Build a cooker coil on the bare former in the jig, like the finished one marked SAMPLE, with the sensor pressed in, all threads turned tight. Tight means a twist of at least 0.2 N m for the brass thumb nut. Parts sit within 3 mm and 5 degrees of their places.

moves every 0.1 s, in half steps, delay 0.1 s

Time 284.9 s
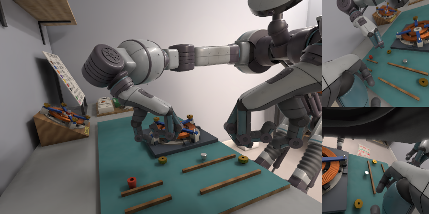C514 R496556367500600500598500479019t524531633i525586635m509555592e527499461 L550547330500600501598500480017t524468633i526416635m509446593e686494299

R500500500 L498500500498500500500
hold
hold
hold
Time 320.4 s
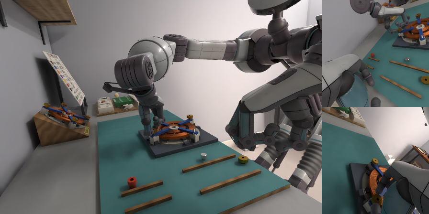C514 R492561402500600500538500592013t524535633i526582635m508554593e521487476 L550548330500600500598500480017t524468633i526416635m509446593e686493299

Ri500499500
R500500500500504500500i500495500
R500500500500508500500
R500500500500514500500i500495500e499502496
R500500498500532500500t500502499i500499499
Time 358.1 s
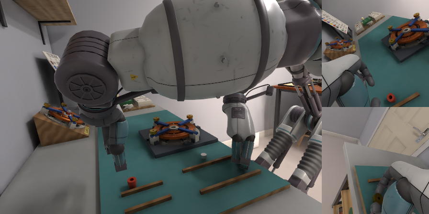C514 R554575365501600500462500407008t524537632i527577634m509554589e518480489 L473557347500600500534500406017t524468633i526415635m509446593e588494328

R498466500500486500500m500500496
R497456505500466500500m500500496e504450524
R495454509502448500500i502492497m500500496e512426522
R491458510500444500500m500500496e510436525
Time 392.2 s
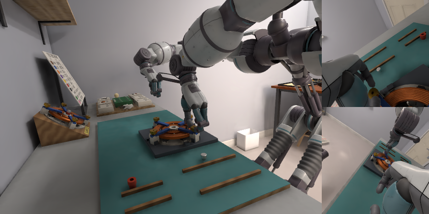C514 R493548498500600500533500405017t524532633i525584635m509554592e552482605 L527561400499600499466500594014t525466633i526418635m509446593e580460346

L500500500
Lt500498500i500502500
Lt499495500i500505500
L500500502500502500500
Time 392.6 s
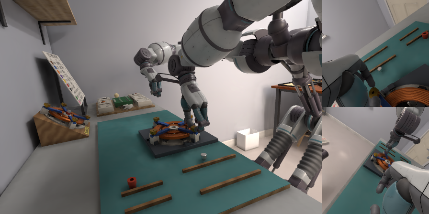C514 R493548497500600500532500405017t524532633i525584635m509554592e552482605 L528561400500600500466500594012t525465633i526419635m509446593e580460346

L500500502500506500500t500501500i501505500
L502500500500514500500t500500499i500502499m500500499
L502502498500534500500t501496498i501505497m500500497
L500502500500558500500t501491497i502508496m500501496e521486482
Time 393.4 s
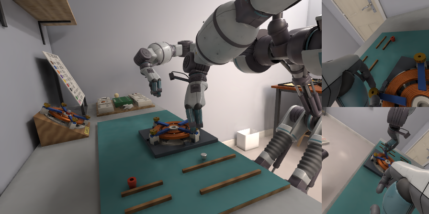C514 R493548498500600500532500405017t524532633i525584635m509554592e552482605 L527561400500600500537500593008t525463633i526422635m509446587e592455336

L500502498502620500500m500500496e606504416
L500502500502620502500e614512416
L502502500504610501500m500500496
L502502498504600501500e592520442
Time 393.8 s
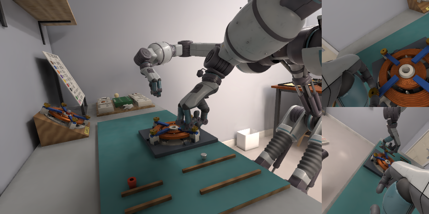C514 R493548498500600500532500405017t524532633i525584635m509554592e553482605 L527561400501600498594500533008t524463633i526422635m509446583e612457320

L500502498504586501500
L500502500504568501500m500499498e545496480
L500502500504556499500
L500502500502552500500
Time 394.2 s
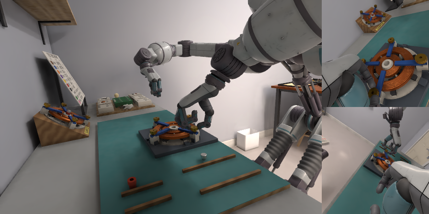C514 R493548497500600500532500405017t524532633i525584635m509554592e552482605 L527561400500600499597499477008t524463633i526422636m509445580e622456316

L500502498502550500500e504474512
L500502498502548500500e503488504
L498500498502544500500e506528485
L498500500502544500500e509568468
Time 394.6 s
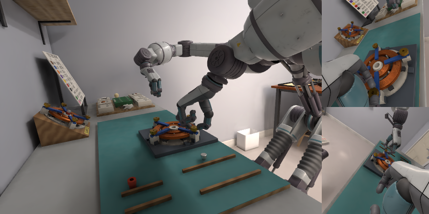C514 R493547498500600500532500405017t524532633i525584635m509554592e552482605 L527561400500600499583499444009t524463633i526422636m509445579e623455316

L498500500502544500500e510590462
L498500500502544500500e505596467
L498500500502546500500
L498500500502556500500
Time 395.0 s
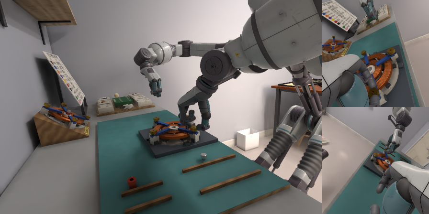C514 R493547497500600500532500405017t524532633i525584635m509554592e552482605 L527561400500600499561500421009t524463633i526423636m509445579e623472309

L498500500502566498500
L498500500502570498500e455550510
L498500502500582498500
L498500502500598500500e419532536
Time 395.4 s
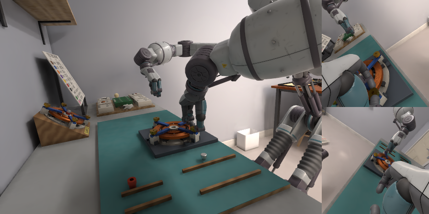C514 R493547497500600500532500405017t524532633i525584635m509554592e552481605 L527561400500600500519500402009t524463633i526423636m509445579e615483311

L498500502500610498500t501491496i502510495
L499500504500616498500e393518562
L499500504497620496500e394506570
L500500502498620498500e399492576
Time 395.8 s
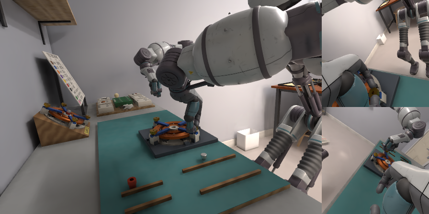C514 R493548497500600500532500405017t524532633i525584635m509554592e552482605 L527562400499600501443500418009t525463633i526423636m509445579e596488322

L500500502496620499500e413474575
L500500502496620499500e425476571
L500500502496620499500e439482563
L502500500496620499500e450484553
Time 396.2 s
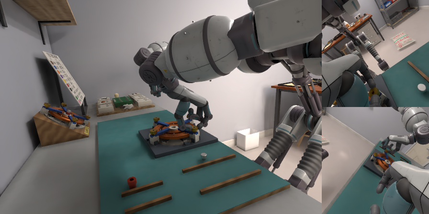C514 R493547498500600500533500405017t524532633i525584635m509554592e552482605 L527562400499600502401499490009t525463633i526423636m509445579e582484335

L500500502494606499500e469454544
L500500502494582501500e479424544
L500500502496550501500e488426536
L500498500498522500500
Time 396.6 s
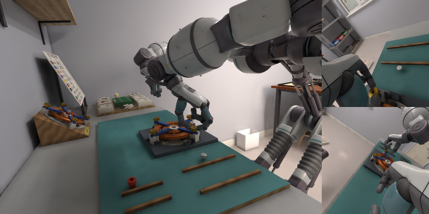C514 R493547497500600500533500405017t524532633i525584635m509554592e552482605 L527562400500600501416499555009t525463633i526423636m509445579e578473342

L500498500498506500500
hold
hold
L500500500498496500500t500496499i501505498
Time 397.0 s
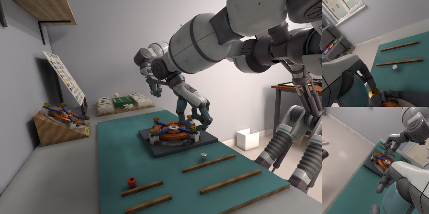C514 R493548497500600500532500405017t524532633i525584635m509554592e552482605 L527561400500600501419500559009t525463633i526423636m509445579e578471343

L500502500498488500500t501500500i500501500
L500502500500470500500t500501500i500499500
L498502502500448500500t500501500e501508496
L498502500500422500500t500501500i500499500
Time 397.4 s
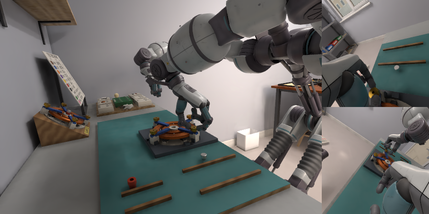C514 R493548498500600500532500405017t524532633i525584635m509554592e552482605 L527562400500600500411500546010t525464633i526422636m509445579e578473342

L498500500500398500500t500502500i500498500e523512470
L498500500502386500500t500503500i499498500
L498500498502382500500e550514445
L500502498502380500500t500501500i500499499e566506436
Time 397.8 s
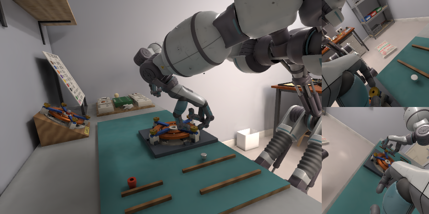C514 R493548498500600500532500405017t524532633i525584635m509554592e552482605 L527562401500600499403499476014t525466633i526419636m509445579e585476334

L498498498502380502500t500499500i500499499m500501506e582500430
L500498498504380501500t499498500m500502509e593496428
L499498496504380501500m500502509
L501498496503384504500t499499500m500500507e602478441
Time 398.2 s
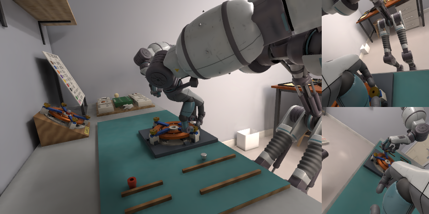C514 R493548497500600500532500405017t524532633i525584635m509554592e553482605 L526562400501600498456499410013t525466633i526418635m509446586e601474321

L502498498503388504500e596458456
L502498500503398504500
L502500500503414504500m500499501e560434492
L500498500503424504500m500500501
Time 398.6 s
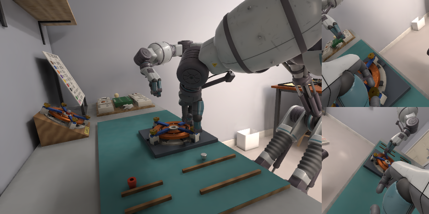C514 R493547497500600500532500405017t524532633i525584635m509554592e553482605 L527562400502600499531498405013t524465633i526418635m509446591e617463316

L500498500501432504500m500500501e515386544
L502500500500446502500
L504498499498460502500e499424543
L502500500498468502500e505466517
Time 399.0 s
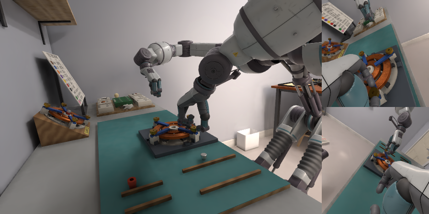C514 R493548498500600500532500405017t524532633i525584635m509554592e552482605 L526562400501600500569499427013t524466633i526418635m509446592e618443324

L502502498498470502500e505486505
L502500498498470500500e505490503
L502498500500470500500e506500497
L500500502500470500500m500500501e509522482
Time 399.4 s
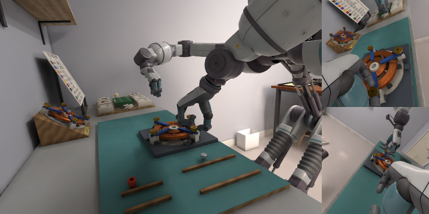C514 R493548497500600500533500405017t524532633i525584635m509554592e552482605 L527562399501600500583499444013t524465633i526418635m509446592e620442324

L500502502500464500500e514558461
L500502500498448500500e515598443
L500500498498434502500e507614444
L499498496498426502500e487592468
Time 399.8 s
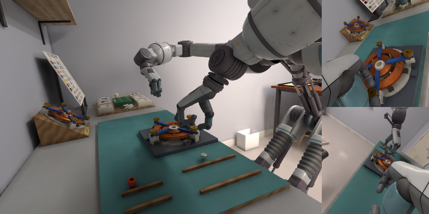C514 R493548498500600500532500405017t524532633i525584635m509554592e553482605 L527562400501600500596499473013t524465633i526418635m509446593e621459315

L502498498498416502500
L500500502498408500500e428506532
L501502504498398500500e402486559
L501502504496388499500e387480574
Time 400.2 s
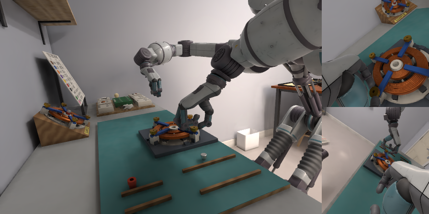C514 R493547497500600500532500405017t524532633i525584635m509554592e552482605 L527562399500600501594500534013t524465633i526418635m509446593e610464319

L502502502496382499500e382488584
L502500502495382497500e390496585
L503502504495382497500e401494587
L503502504497380496500e416498581
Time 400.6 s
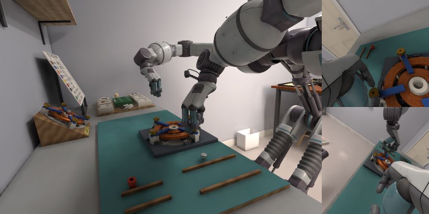C514 R493548498500600500533500405017t524532633i525584635m509554592e552482605 L527562399499600502538499593013t524466633i526418635m509446593e589463335

L501500504497394494500
L501500504497418494500e458492550
L502500502497450496500e475472543
L502498502499478496500
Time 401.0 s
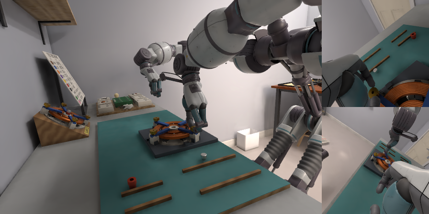C514 R492548497500600500532500405017t524532633i525584635m509554592e552482605 L527562400499600500471500596013t524465633i526418635m509446593e580461345

hold
hold
L500502500
hold
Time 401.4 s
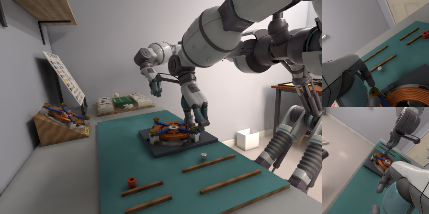C514 R493548498500600500532500405017t524532633i525584635m509554592e552482605 L528562400500600500466500594013t524465633i526418635m509446593e580460346

Li500502500
L500500500500502500500i500505500
L500500500500504500500
L500500500500506500500i501505500
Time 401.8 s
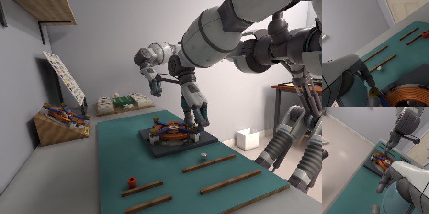C514 R493548498500600500532500405017t524532633i525584635m509554592e552482605 L528562400500600500467500594012t524465633i526421635m509446593e580460346

L500500500500514500500t500498499i500501499
L500500500500536500500t501495498i501504497m500500497e511488494
L500500498500560500500t501491497i501507496m500501496
L500500498500588502500i502509496e541478467
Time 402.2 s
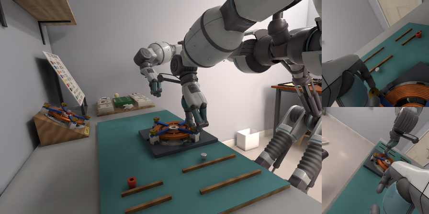C514 R493548497500600500532500405017t524532633i525584635m509554592e552482605 L527562400501600500485500599009t524464632i526422635m509446591e582459344

L500500498500608502500t501492498m500500496
L500500498502618502500m500500496e579484436
L500500498502618500500t501492497i501509496m500500496
L500500498502620500500t501491497i501509497m500500496e608506415
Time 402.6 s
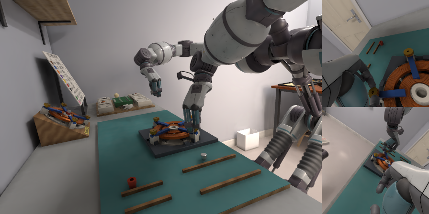C514 R493548497500600500533500405017t524532633i525584635m509554592e552482605 L527562399501600500558500581008t525463633i527423635m509446586e597455331

L500500498502618502500m500500496e614516416
L500500500504608501500
L500502500504598501500m500499497e590514444
L500502500504584501500
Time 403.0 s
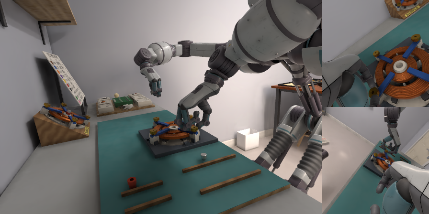C514 R493547497500600500532500405017t524532633i525584635m509554592e553482605 L527562399501600498599499514008t525463633i526422635m509446582e616458318

L500500500504566501500
L500502500504554499500m500499498e525486494
L500502500504550499500
L500502500504550499500
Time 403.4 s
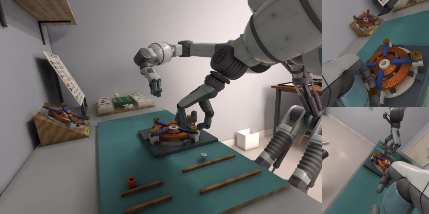C514 R493547497500600500532500405017t524532633i525584635m509554592e552482605 L527562399500600499594499467008t524462633i526422635m509445579e622455316

L500502500502548500500e502494502
L498500500502544500500e504532485
L498500502502542500500e511572466
L498500502502542500500e508594462
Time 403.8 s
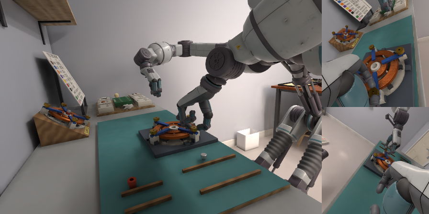C514 R493548498500600500532500405017t524532633i525584635m509554592e552482605 L527562399500600499578500437009t524463633i526423635m509445579e623460314

L498500500502544500500e503594469
L498500500502548500500
L498500502500558500500
L498500502500566500500
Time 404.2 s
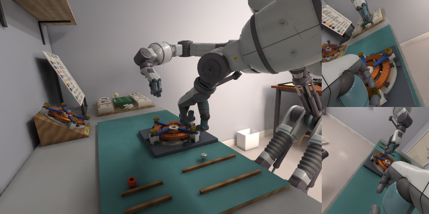C514 R493548497500600500532500405017t524532633i525584635m509554592e553482605 L526562400499600500553500415009t525463633i526423635m509445579e622476309

L498500502500572498500e455548510
L498502502500584498500e437536523
L498502502500598498500
L500502502500610498500e401530551
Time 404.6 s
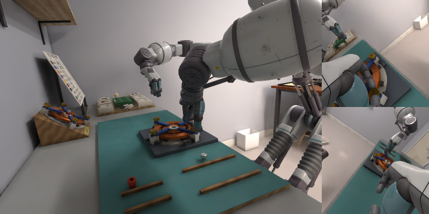C514 R493548497500600500532500405017t524532633i525584635m509554592e552482605 L527562400499600500499500400009t525463633i526423636m509445579e611486313

L500502502499616496500e395516562
L500502502497620496500e396504570
L500500502496620499500e401492575
L500500502496620499500e412472578
